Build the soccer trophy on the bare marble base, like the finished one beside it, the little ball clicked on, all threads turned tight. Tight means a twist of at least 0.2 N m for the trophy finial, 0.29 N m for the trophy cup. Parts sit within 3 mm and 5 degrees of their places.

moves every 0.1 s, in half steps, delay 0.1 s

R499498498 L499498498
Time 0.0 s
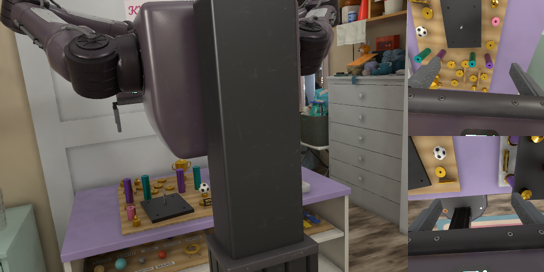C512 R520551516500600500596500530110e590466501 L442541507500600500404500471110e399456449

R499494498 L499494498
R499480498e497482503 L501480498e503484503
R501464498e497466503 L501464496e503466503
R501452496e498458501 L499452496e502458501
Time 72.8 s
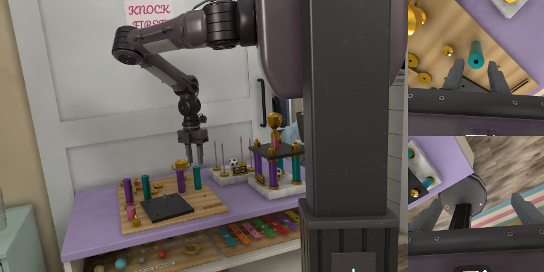C512 R623532526500600500599500487110e681448483 L483586545501600500581500442038e447477492

hold
hold
L502498499
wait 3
L501516498501500502500
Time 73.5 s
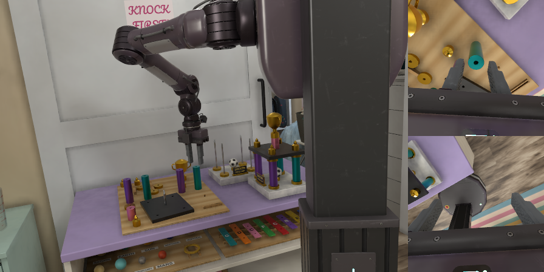C512 R623532526500600500599500487110e681448483 L483586545501600500581500442038e448477492

L501534496
L501540496
L501538498
L499528498
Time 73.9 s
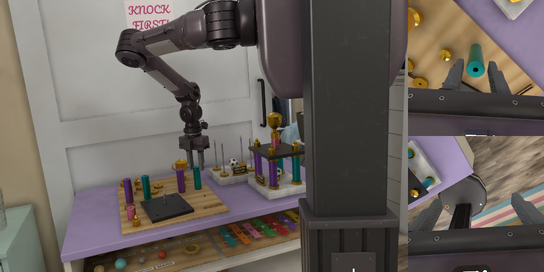C512 R623532526500600500599500487110e681448483 L483594545500600500581500442038e450480495

L499518498500500500500
L501508498
hold
hold
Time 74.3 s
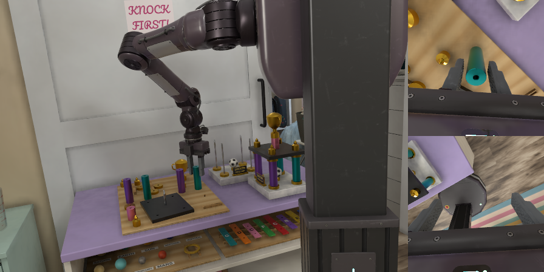C512 R623532526500600500599500487110e681448483 L483597545500600500581500442038e450481496

L501498498500500500482
hold
hold
hold
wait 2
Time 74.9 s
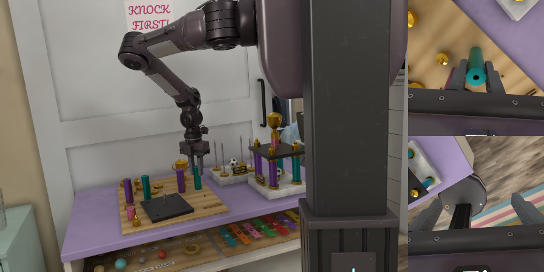C512 R623532526500600500599500487110e681448483 L483597545500600500581500442027e450481496

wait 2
L501468498
L501436498
L501414498
L504404499e488468485
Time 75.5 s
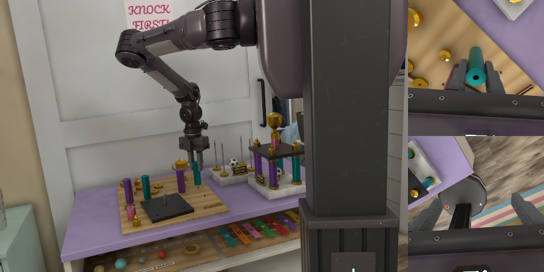C512 R623532526500600500599500487110e681448483 L483588545500600500581500442027e447477492

L513400509
L524404518498502501500
L540416533
L552430546
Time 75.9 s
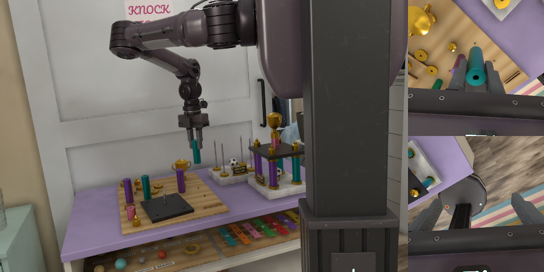C512 R622532525500600500599500487110e681448483 L487567548500600500581500441027e448472493

L563444555500502500500e550464567
L570456559e561452572
L571464561502502501500e569458570
L573474563e577472568
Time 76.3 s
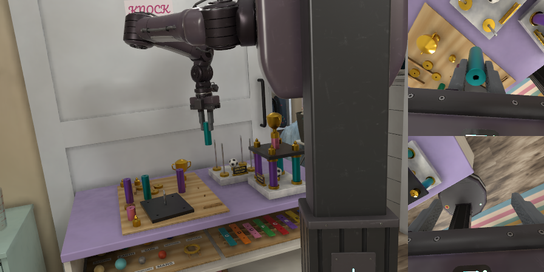C512 R623532526500600500599500487110e681448483 L501555561500600500580500440027e460463507

L574480565500502500500e586474565
L574482565e591480560
L574482565502502499500e594492555
L574484565
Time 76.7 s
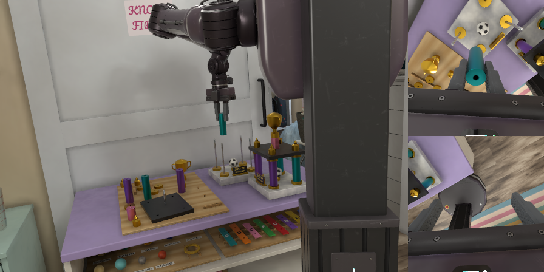C512 R623532526500600500599500487110e681448483 L517551576500600499579500439027e479459520

L570492559
L562502553502502499500
L538522533
L513536511
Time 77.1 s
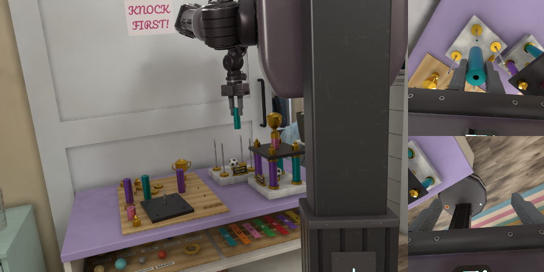C512 R623532526500600500599500487110e681448483 L532551590500600500578500438027e497461527

L499526498
hold
L497498497500500500500
hold
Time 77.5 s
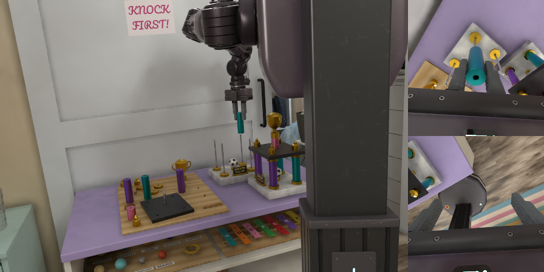C512 R623532525500600500599500487110e681448482 L533556590500600500578500438027e498463527

hold
hold
hold
L496498495
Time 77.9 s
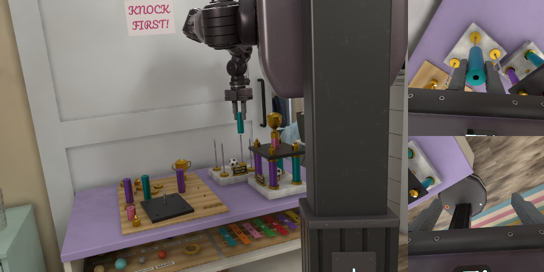C512 R623532526500600500599500487110e681448483 L533556590500600500578500438027e498463528

L495498495
hold
L499498496
hold
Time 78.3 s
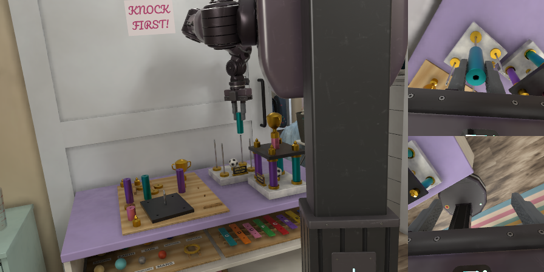C512 R623532526500600500599500487110e681448483 L532556590500600500578500438027e497463527

hold
L499504496
L497508497
L497510497
L499508496
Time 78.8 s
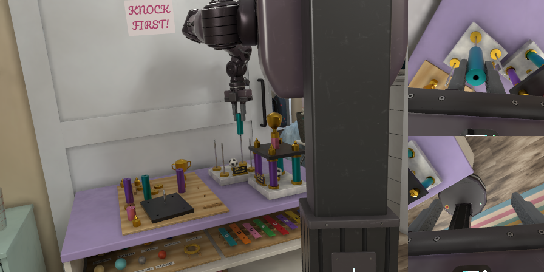C512 R623532526500600500599500487110e681448483 L532557590500600500578500438027e497464528

L499508496
L499508496
hold
L499500496
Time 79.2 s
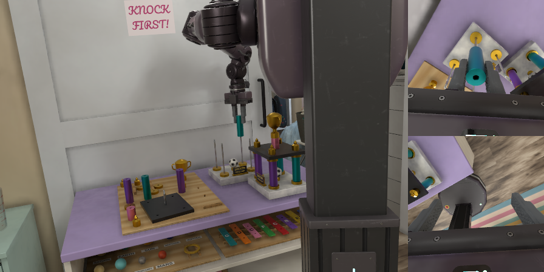C512 R623532526500600500599500487110e681448483 L532559590500600500578500438027e498465528

hold
hold
L499522496
L499550496
L499566496
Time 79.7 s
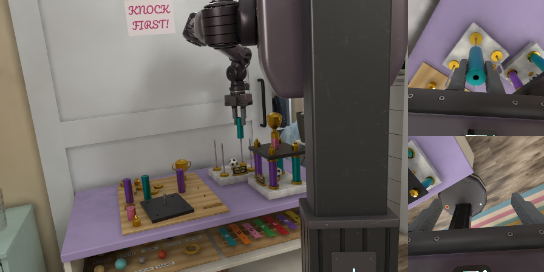C512 R623532525500600500599500487110e681448483 L532565590500600500578500438027e498468528

L499572496
L499574496
L499570496
L499556496
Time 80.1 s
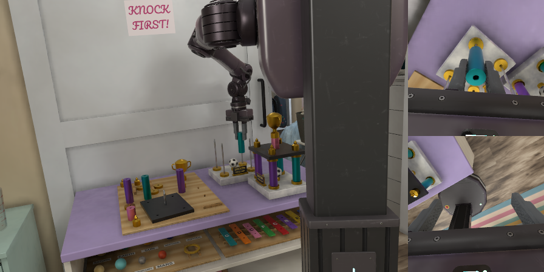C512 R623532526500600500599500487110e681448483 L532581590500600500578500438027e503478529

L499542496
L498528494
L499520496
L499510496
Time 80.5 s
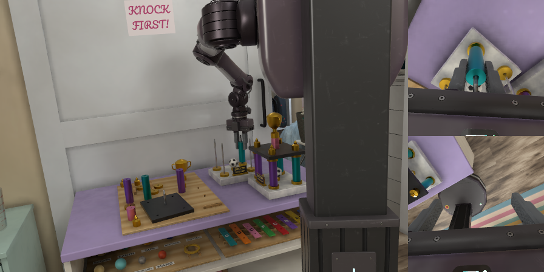C512 R623532526500600500599500487110e681448483 L532589590500600500578500438027e505483529

hold
hold
L499498496502500499512
hold
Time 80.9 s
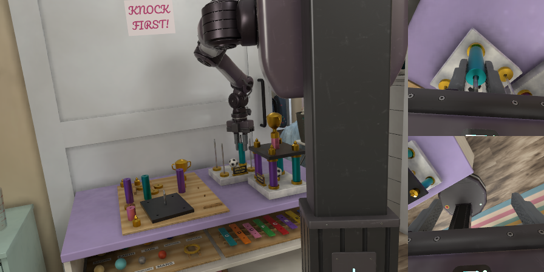C512 R623532526500600500599500487110e681448483 L532589590500600500578500438027e505483529

hold
hold
L499494496
L499470496
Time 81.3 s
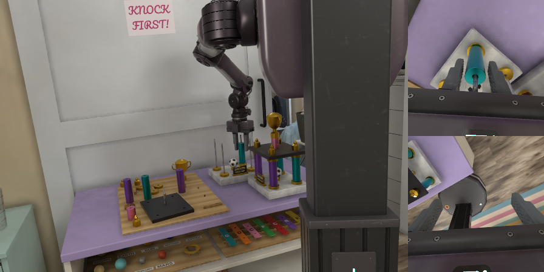C512 R623532525500600500599500487110e681448483 L532589590500600501578501438039e505483529

L499440496
L499416496
L496406493
L478410481498498501500
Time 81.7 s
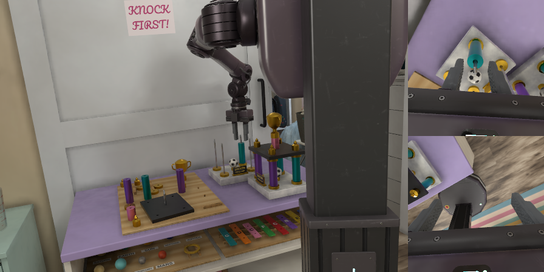C512 R623532526500600500599500487110e681448483 L532572590500600501578501438039e498473528

L460426467498496501500
L441462452
L425494440499496498500e416486467
L418514437e419496462
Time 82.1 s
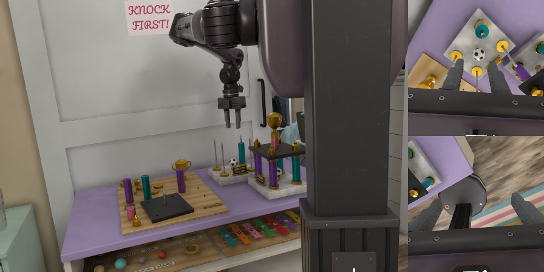C512 R623532526500600500599500487110e681448483 L520563580500600501580500440039e481465522

L421520439500496500500e429504461
L423522438498496501500e434504458
L423522438498496501500e438508455
L425520438500496500500
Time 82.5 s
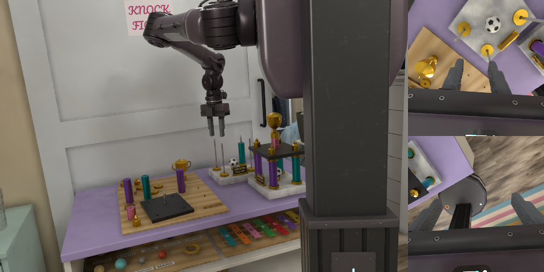C512 R623532526500600500599500487110e681448483 L502568567500600500582500442039e464466511

L422520436500496500500
L422522436500496500500
L425522438500496500500e449522437
L423522438498496501500e455524436
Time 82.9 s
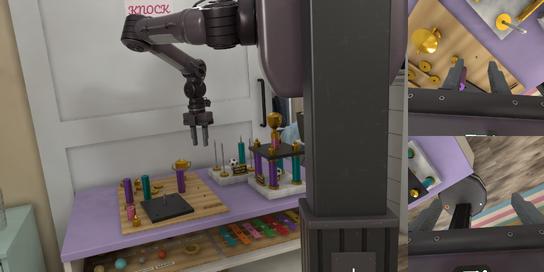C512 R623532525500600500599500487110e681447483 L485573553500600501584500445039e450470496

L425522440498496501500e459522435
L431526444e467524441
L439534451501498502500
L464540468
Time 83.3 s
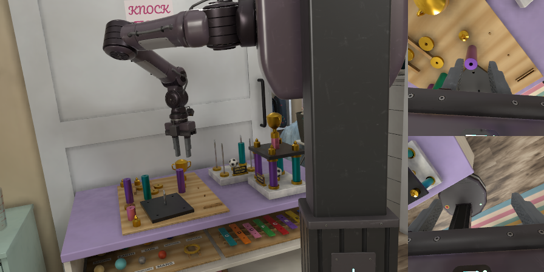C512 R622532525500600500599500487110e681448483 L469580541500600500585500447039e442474482

L488540487
L499526498
hold
L503498497500498500500
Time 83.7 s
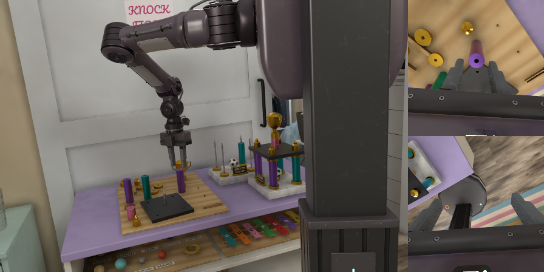C512 R623532526500600500599500487110e681448483 L467586540500600500585500447039e443476483

hold
hold
hold
hold
L502498501
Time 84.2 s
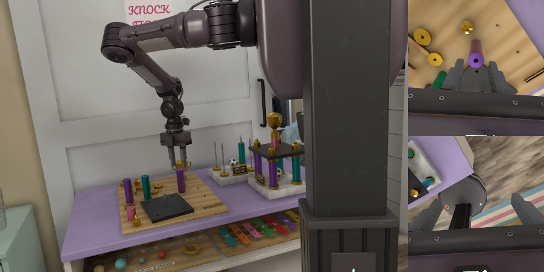C512 R622532526500600500599500487110e681448483 L467586540500600500585500448039e443476482

L504498501
hold
hold
hold
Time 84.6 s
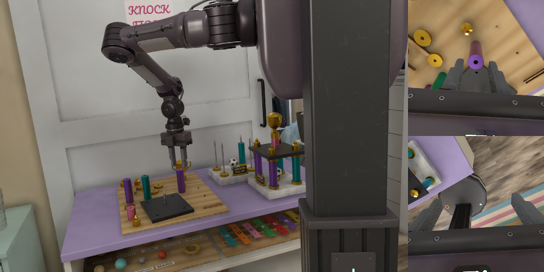C512 R623532526500600500599500487110e681448483 L468586540500600500585500448039e443476483

L501514498
L501532498
L501540498
L501538498
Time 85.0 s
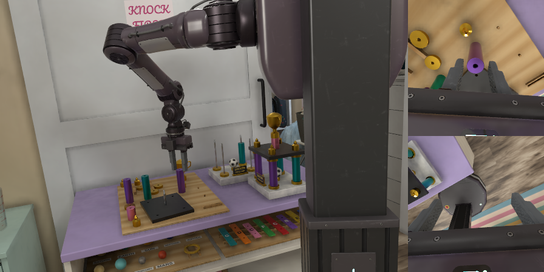C512 R623532526500600500599500487110e681448483 L468592540500600500585500448039e444477486

L501528498
L501518498
hold
hold
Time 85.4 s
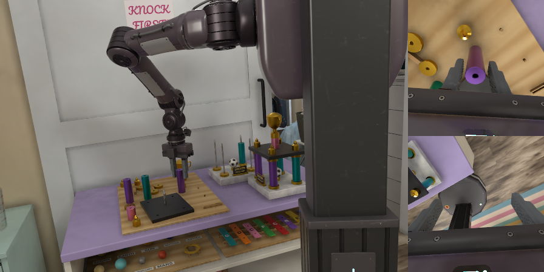C512 R622532526500600500599500487110e681448483 L468597540500600500585500448039e445478488

L500498500500502500481
hold
L501498498
hold
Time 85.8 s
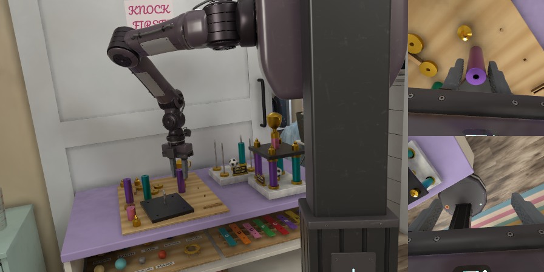C512 R623532526500600500599500487110e681448483 L468597540500600500585500447039e445478488

hold
hold
hold
hold
L502468501
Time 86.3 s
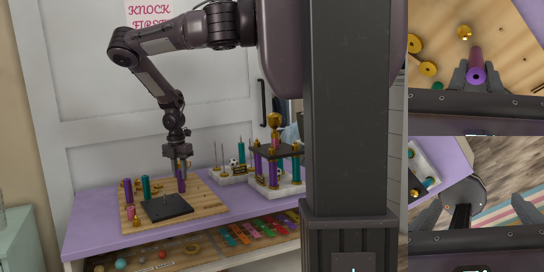C512 R623532526500600500599500487110e681448483 L468597540500600500585500447027e445478488

L509440510
L522434535500498500500
L537442558
L551450573
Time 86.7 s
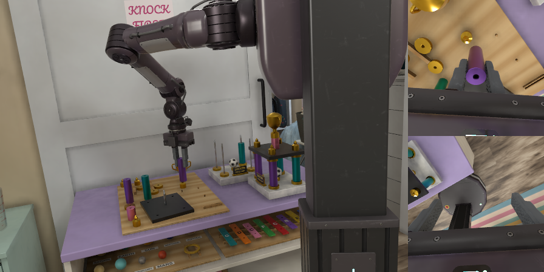C512 R622532525500600500599500487110e681448483 L472584548500600500585500448027e446476490

L558458575
L565458569
L569456562
L575456552
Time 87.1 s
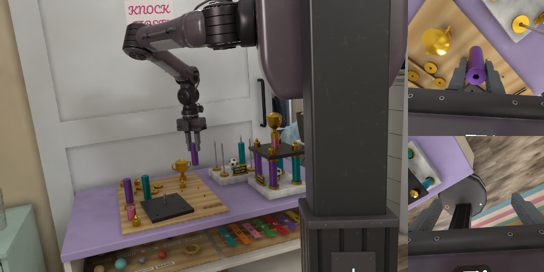C512 R623532526500600500599500488110e681448483 L486575564500600499585500448027e456473504

L580456542502498499500
L586456532
L590454525
L593456514e557474542
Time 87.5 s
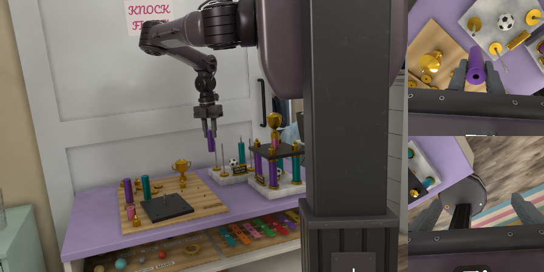C512 R623532526500600500599500487110e681448483 L505565572500600500586500449027e466471514

L594456503e563460539
L594458495500498500500e561460533
L591460485e556476528
L589462477e554470522
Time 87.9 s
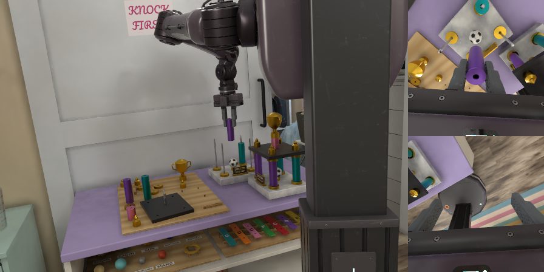C512 R623532526500600500599500487110e681447483 L526556572500600500586500449027e478463520

L580472474e551476519
L555492481e537494515
L530512488
L511514493
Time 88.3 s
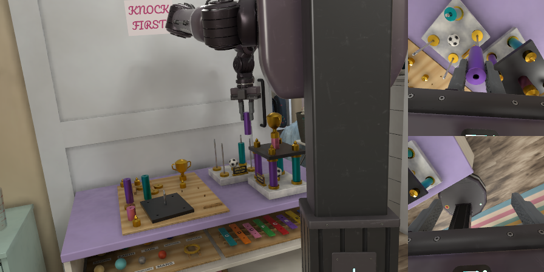C512 R623532525500600500599500487110e681448483 L539554568500600500586500449027e485460523

hold
hold
hold
hold
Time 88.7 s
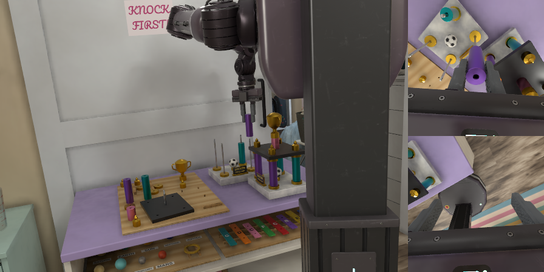C512 R623532525500600500599500487110e681448483 L539555568500600500586500449027e485460523

hold
L498498499
L497500497
L497500497
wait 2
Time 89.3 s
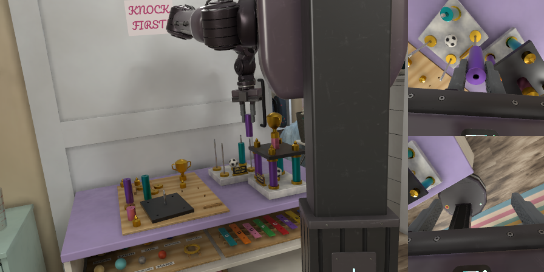C512 R623532526500600500599500487110e681448482 L539555568500600500586500449027e485460523

L498504499
L498510499
L498510499
L499510498
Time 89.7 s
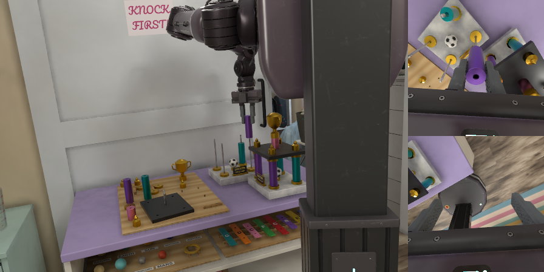C512 R623532526500600500599500487110e681448483 L538557568500600500586500449027e485461523

L499510498
L499508498
hold
hold
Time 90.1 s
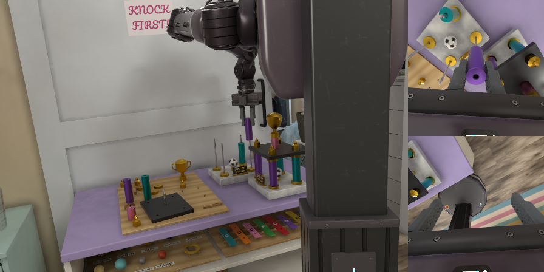C512 R623532526500600500599500487110e681448483 L539559569500600500586500449027e485462524

hold
L499522496
L499550496
L499566498
L499572498
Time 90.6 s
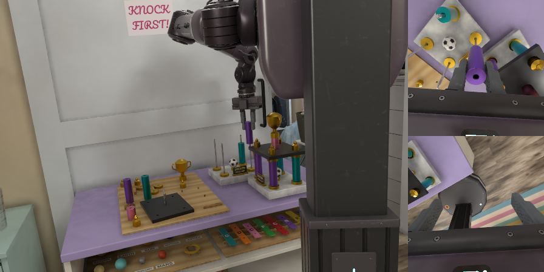C512 R623532525500600500599500487110e681448482 L539566568500600500586500449027e487467525

L499574496
L499570496
L499556496
L497542497
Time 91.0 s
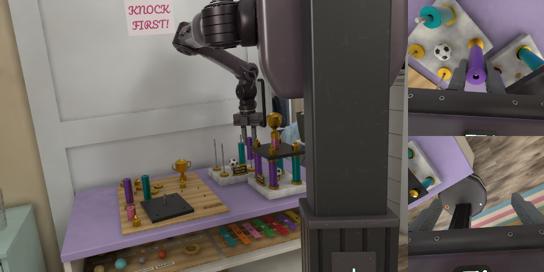C512 R623532526500600500599500487110e681448482 L539582569500600500586500449027e490476526

L497530497
L499520496
L499510496
hold
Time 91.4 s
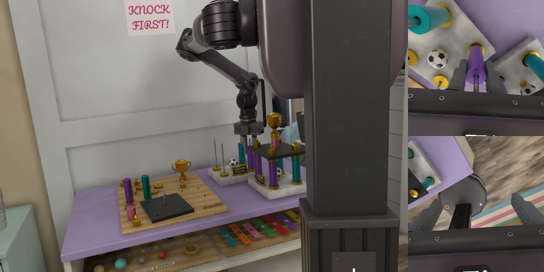C512 R623532526500600500599500487110e681448482 L539589569500600500586500449027e491479526

hold
L499498496500500500511
hold
hold
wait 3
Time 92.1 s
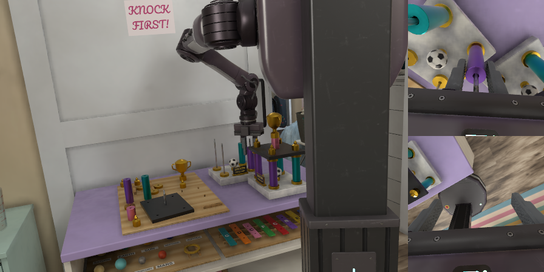C512 R623532526500600500599500487110e681448482 L539589568500600500586500449038e491479526

L499480498
L499450498
L500422500e489454499
L498402499
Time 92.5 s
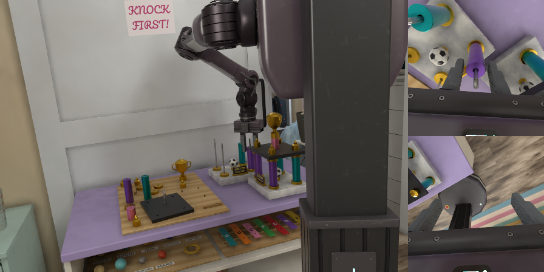C512 R623532526500600500599500487110e681448483 L539582568500600500586500449038e489473526

L481404491
L450422478
L424456471500498500500
L407492465
